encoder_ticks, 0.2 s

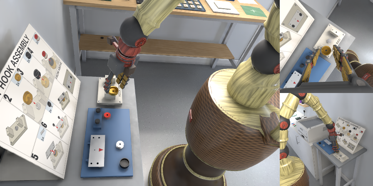R joints -12 16 15 115 -28 28 -100, 555 55 88, 19 -18 -97, -69 -73 0, 52. Torso joints 243. Camera 478 633 658, -3 -70 -71, -99 -9 13
1907,2233,2222,3353,1732,2365,908,52,243

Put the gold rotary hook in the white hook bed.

1963,2281,2173,3322,1979,2430,605,52,243
